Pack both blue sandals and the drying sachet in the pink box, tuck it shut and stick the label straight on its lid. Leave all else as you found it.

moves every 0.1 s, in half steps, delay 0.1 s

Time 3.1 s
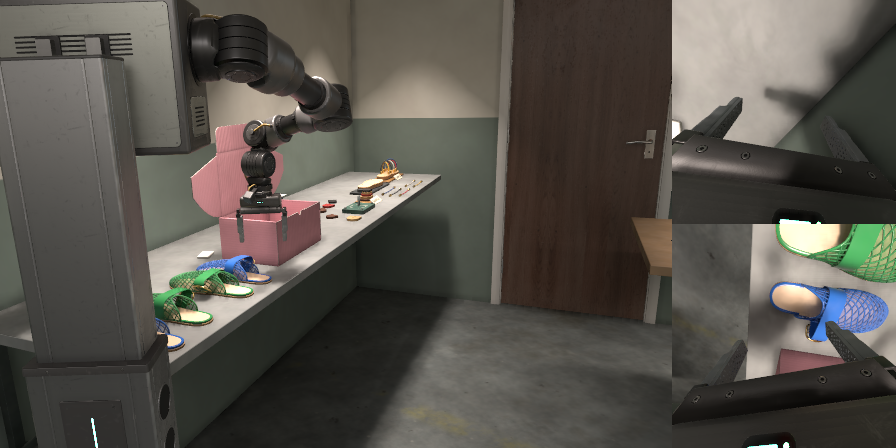C514 R445604615500600500400500498110e497513594 L330610632500600500400500498110e328566555

hold
B500500494
B500500479
R502500500 B500500461
L506498501 B500500447
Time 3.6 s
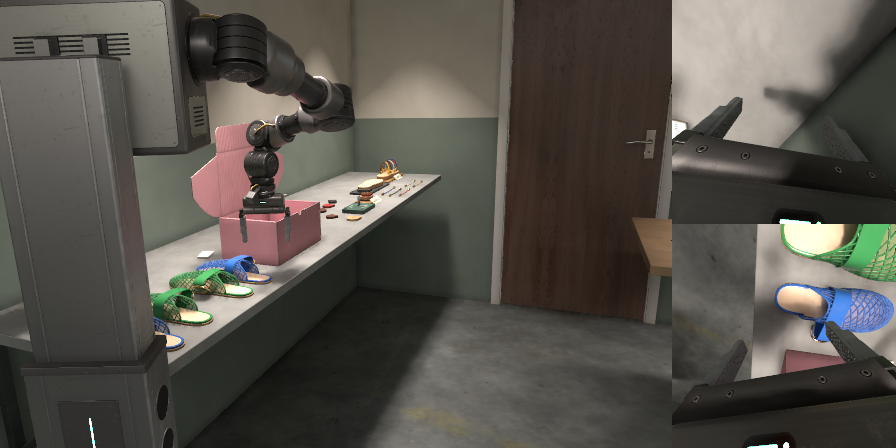C514 R449604613500600500400500502110e499513591 L335611634500600500400500502110e330566556

R506500497 B500500444
R504500497 B500500450
B500500464
B500500483
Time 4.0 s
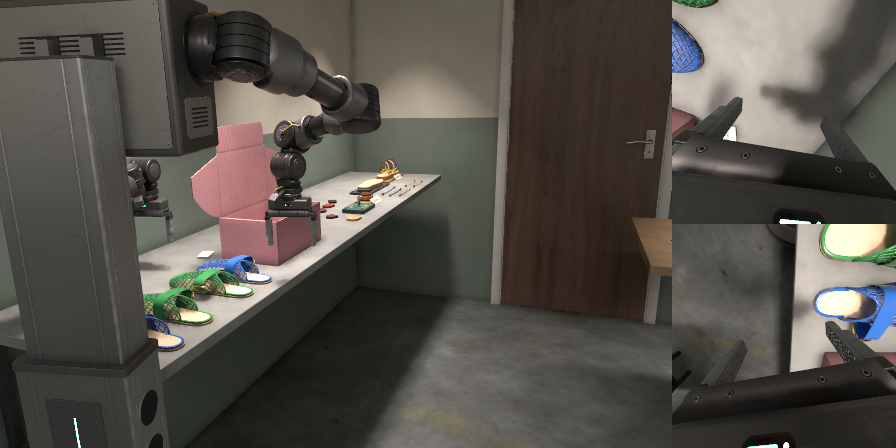C514 R468605603500600500402500517110e513513573 L358610641500600500401500517110e340566565

R492498502 L491502499
hold
hold
hold
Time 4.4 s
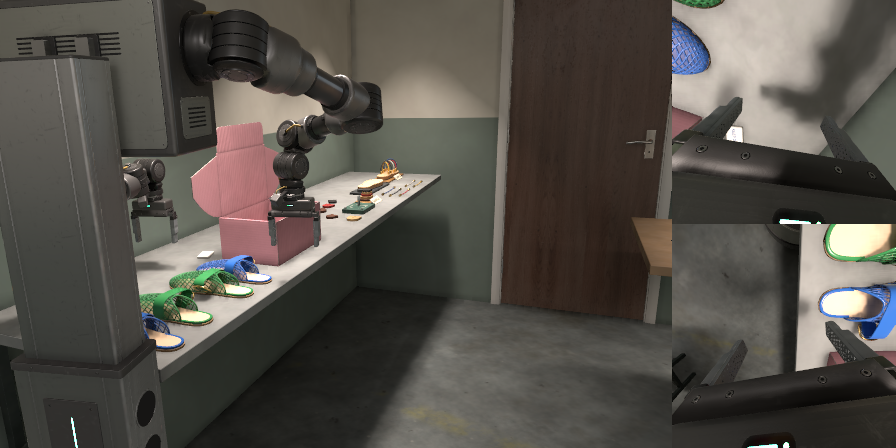C514 R469604602500600500402500519110e515513570 L359610642500600500402500519110e342566567

hold
R506486498500480500460 L507496508499514498480
R508472498500456500460e509458510 L514494519499528498500
R514458498500432500460e516440510 L522490529501542496500
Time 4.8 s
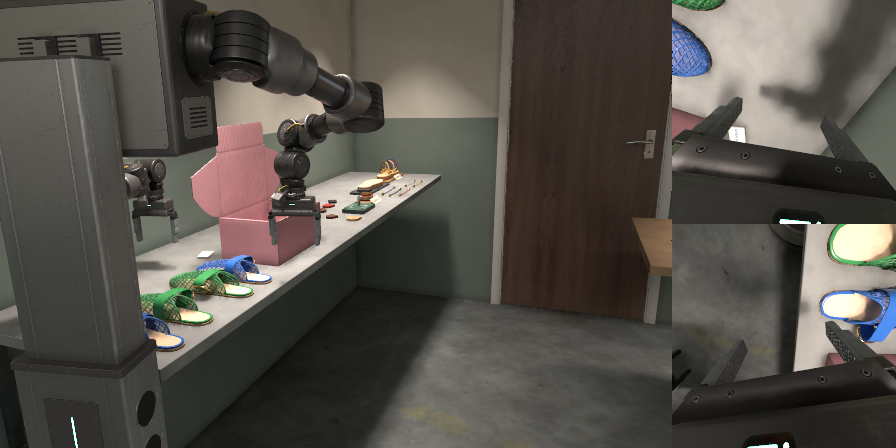C514 R470603601500600500400500510110e515512570 L360610643501600500403501525110e343565567

R518450497500418500460 L527490533501552496500
R521442493500406500460e520434502 L533484540502560493500
R523438493499398498460e516422505 L538480542504566492500
R523436495499396498470e518428498 L537474543504566492500
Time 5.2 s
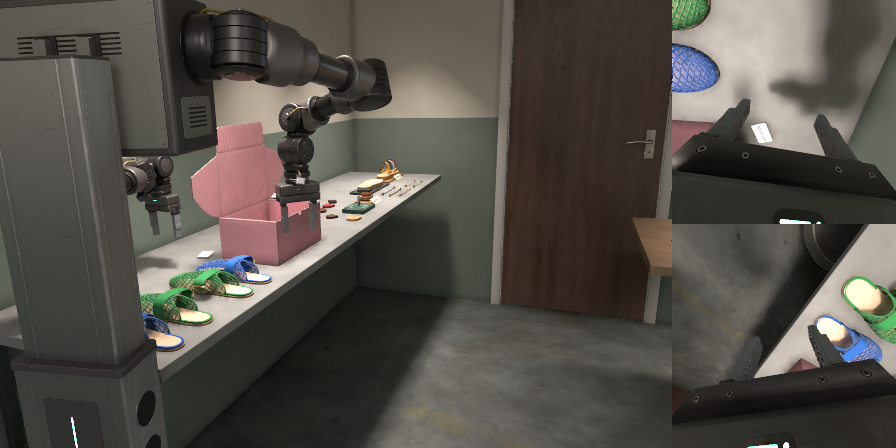C514 R473592601500600501412500452058e519500571 L367607650504600499419504559090e347561574

R522434495498394501500e520434491 L535466546505568494500
R521434493498394501500 L535446546506568494500
R523436493497392499500 L537428545506568492500
R525436492499392498500 L535414539506562492500
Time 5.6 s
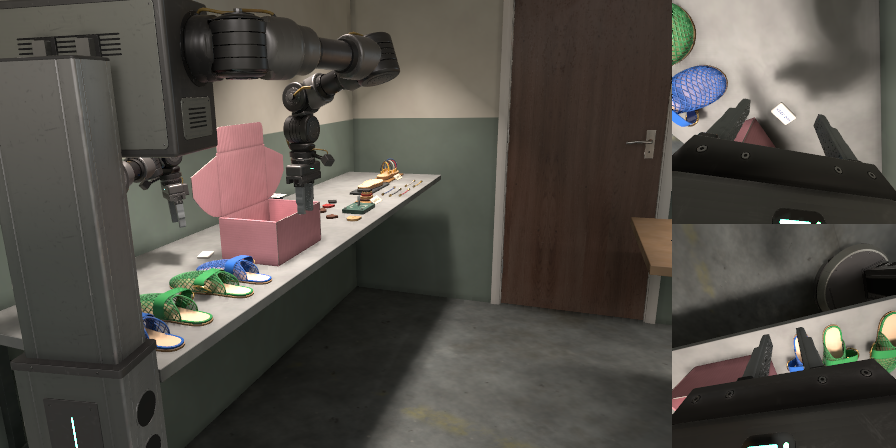C514 R478577599500600500477500403035e524483569 L375597660510600500461504592090e352550587

R525436494500392500500 L530412535505554494500
R522436495498394501500e510432484 L524418528505544496500
R521436493497394499500e504422486 L520426525505538496500
R521434493499394498500e505430482 L515442520503530497500
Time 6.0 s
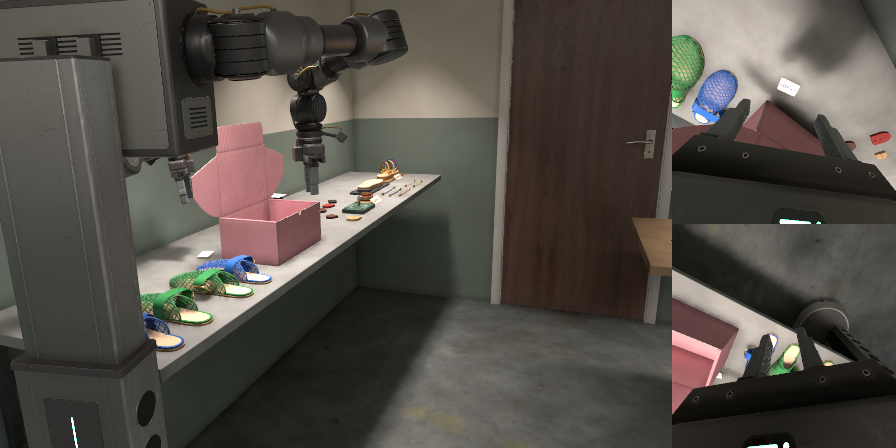C514 R484564598501600500551499414035e527470565 L380580667513599499495501600090e357539595

R521436493500396500500e512446473 L511458513503522497500
R522436495498394501500e514448471 L507476508502512499500
R525436494498392501500
R523436493497392499500
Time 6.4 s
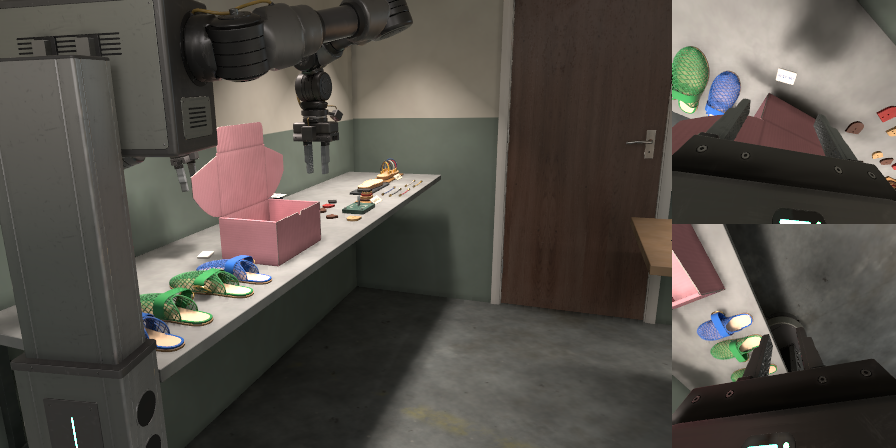C514 R488551597501600500596499471035e529459559 L382574669514599499506500600090e359535598

R521436493497394499500
R522434495498394501500e504444467
R522434495498394501500e498434467
R521436493498394501500e496440468
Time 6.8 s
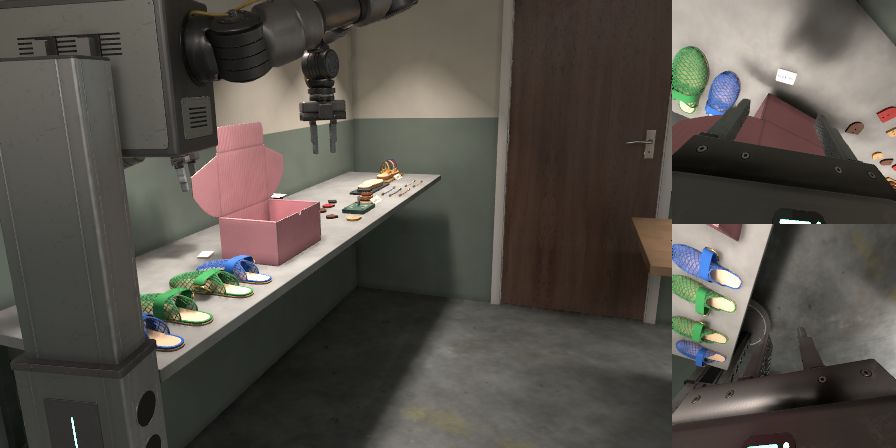C514 R493538596501600500590499544035e530448553 L382574669514599499505500600090e359535598

R523438493497394499500
R522442495497402499500
R518446497498412501500
R513458496498430501500
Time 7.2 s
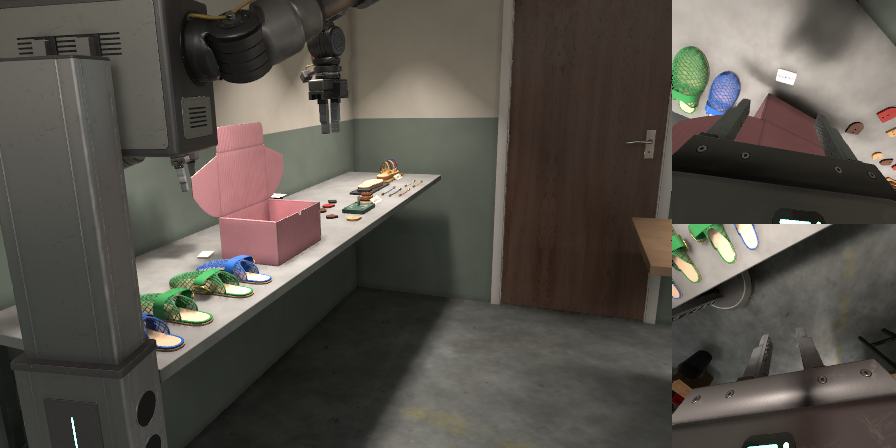C514 R497526595501600500541500591035e530440547 L382574669514599499505500600090e359535598

R511470496500450500500
R506484498500472500500
hold
hold
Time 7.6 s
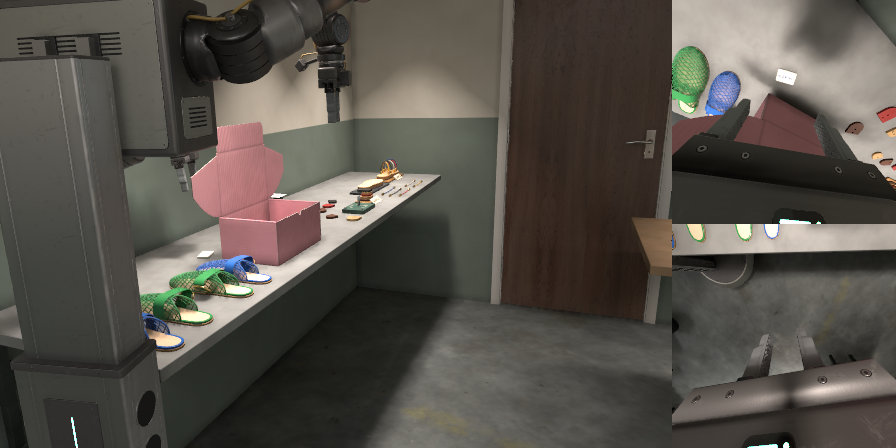C514 R498522594501600500518500598035e531438545 L382574669514599499505500600090e359535598

hold
R500504500 L500502500
R500512500e496504499 L499510498e500512500
R500524500e496518499 L499524498e500526500
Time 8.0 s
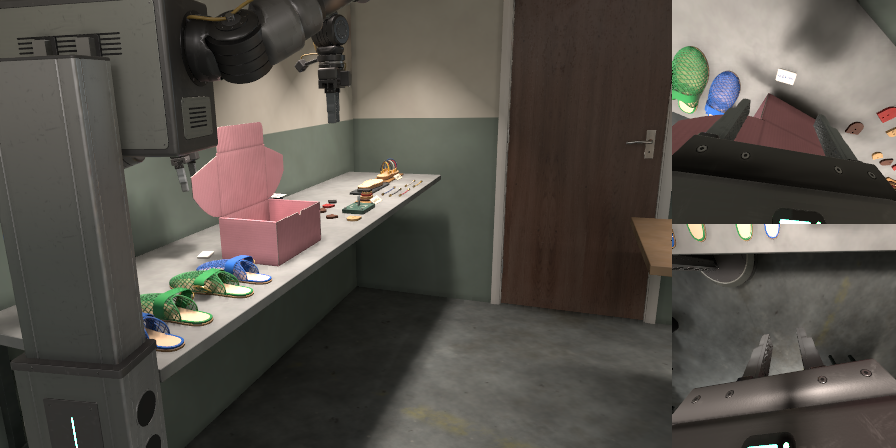C514 R498522594501600500519500598035e531438545 L382575669514599499505500600090e359535598

R500536500e497534499 L500538500e500540500
R500546500e500546500 L501548502e500546500
R500556500e503552501 L498556501e497550499
R500556500e503552503 L500556500e497548499
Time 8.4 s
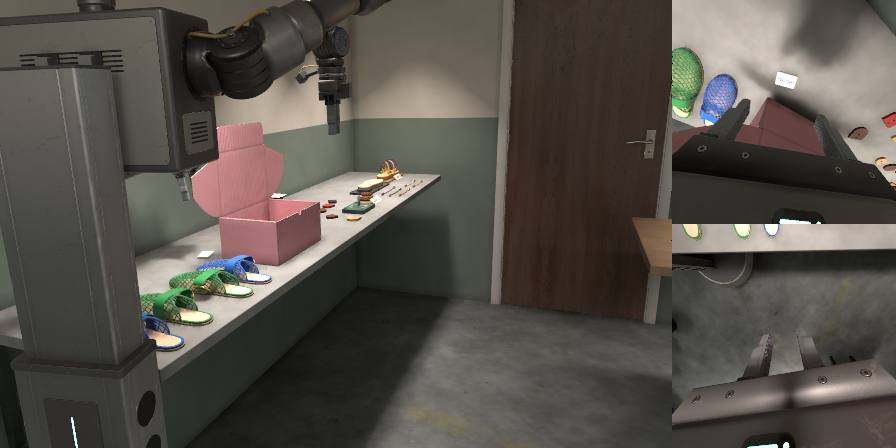C514 R498532594501600500519500598035e530447545 L382585669514599499505500600090e358545597

R500548500e501548502 L500548500e497544499
R500540500e500542500 L500540500e500542500
R499540498e500542500 L499540498e500542500
R499538498e500540500 L499538498e502542499
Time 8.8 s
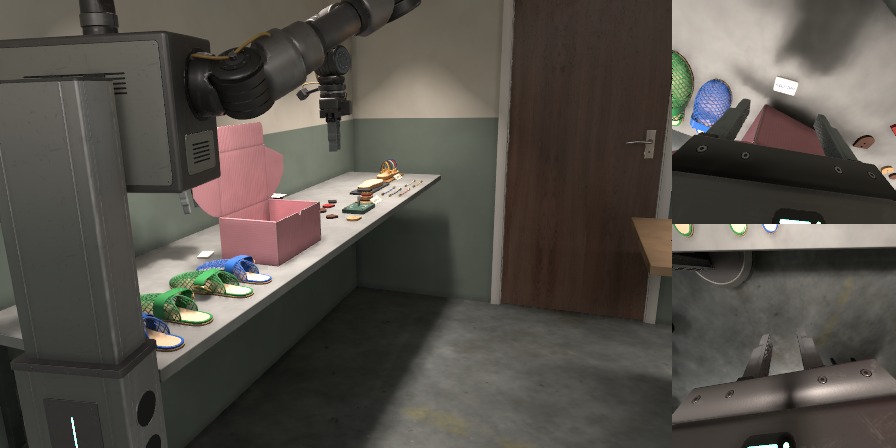C514 R498541594501600500519500598035e530456545 L382594669514599499505500600090e358554597

R500542500e500542500 L500540500e500542500
R500542500e500542500 L501540502e500542500
R500542500e500542500 L500542500e500542500
R500540500e500542500 L500542500e500542500
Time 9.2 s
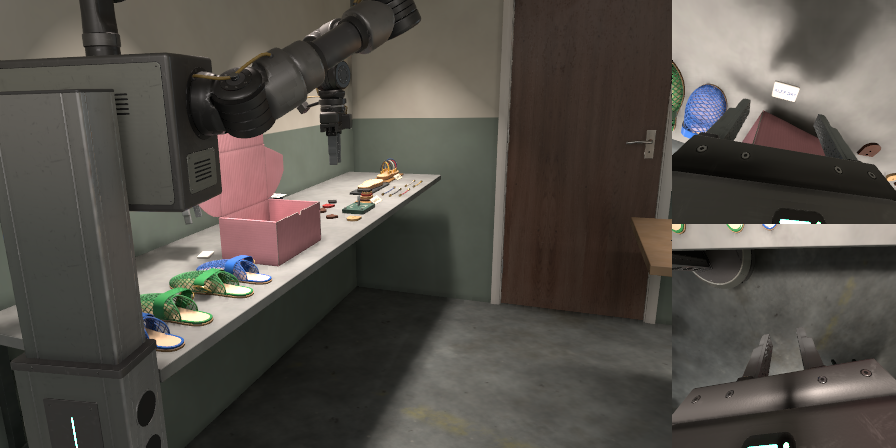C514 R498550594501600500519500598035e530465545 L382603669513599499505500600090e358562597

R500540500e500540500 L500540500e501540502
R499542498e500542500 L500540500e501542502
R499542498e500544500 L499542498e500544500
R500538500e500540500 L499538498e502542499
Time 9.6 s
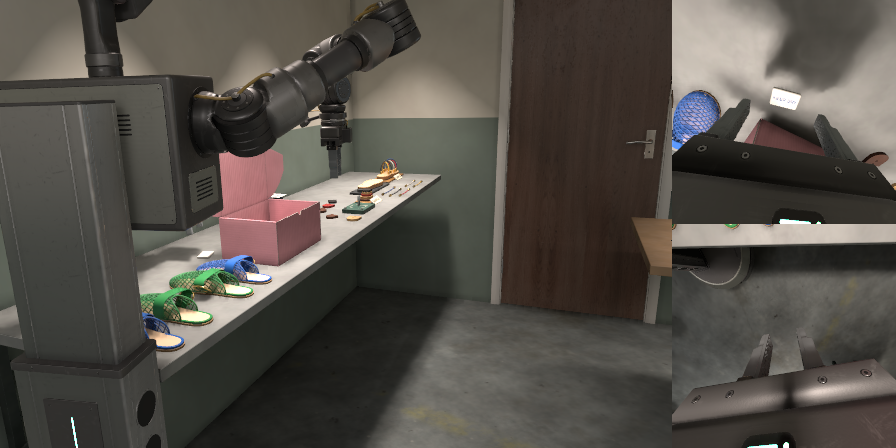C514 R498559594501600500519500598035e530474545 L382611669514599499505500600090e358571597

R500530500e497534499 L500530500e504538501
R500516500e497522497 L500516500e504526501
hold
hold
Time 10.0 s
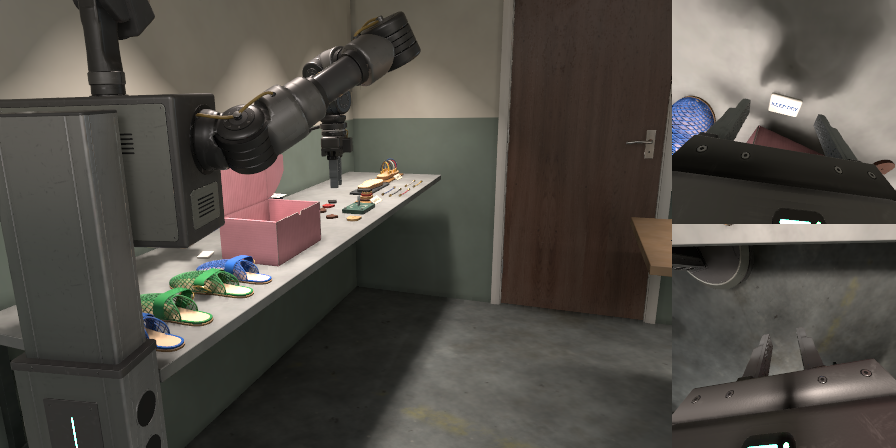C514 R499562594501600500519500598035e530479545 L382615669514599499505500600090e359576597

hold
hold
hold
L509516501500502500497
L518530503500504500500
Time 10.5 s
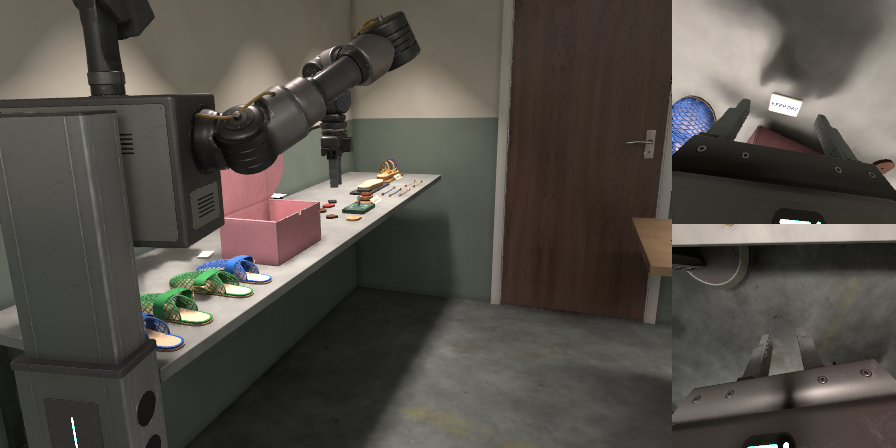C514 R498562594501600500519500598035e530478545 L382615668514599499505500600090e359576597

L526544504499504498500
L531548505501506497500
L522544504
L509532501
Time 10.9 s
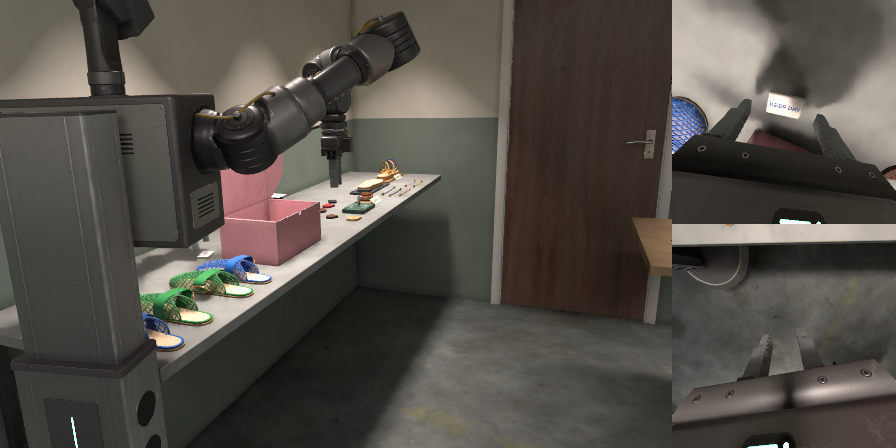C514 R498563594501600500519500598035e530478545 L387623669514599498508500600087e357575599

L502516499
L502506499500500500500
L500500500
hold
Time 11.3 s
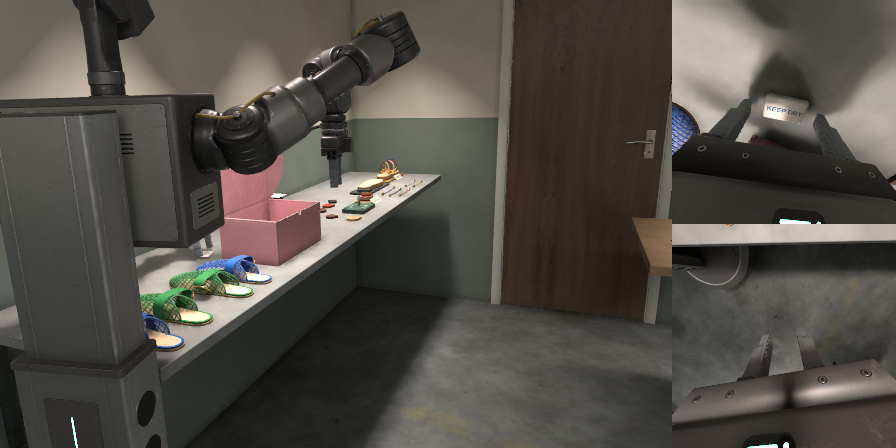C514 R498562594501600500519500598035e530478545 L388628669514599499509500600087e356575599

hold
L500502500
L502506499
L503510501
L503512501500498500500
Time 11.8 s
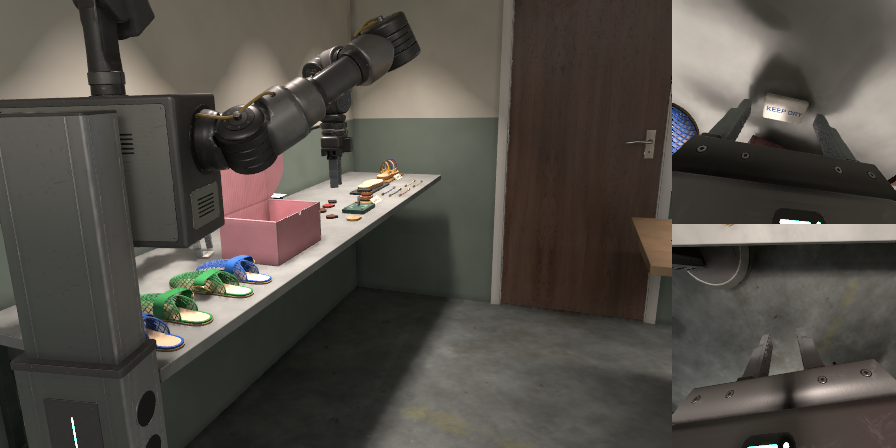C514 R498563594501600500519500598035e530479545 L388628669514599499509500600087e356575599

L503512501
L502510499
hold
L500502500
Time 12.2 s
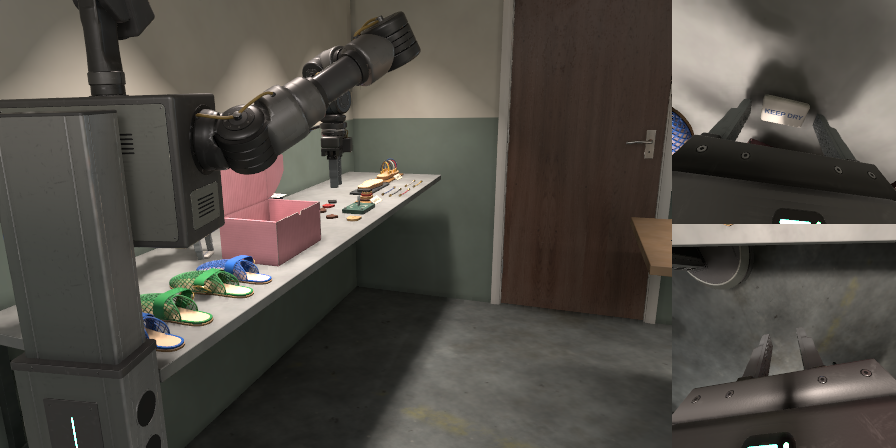C514 R499563594501600500519500598035e530479545 L389630670514599499508500600087e356575599

hold
hold
L500500500500500500497
hold
hold
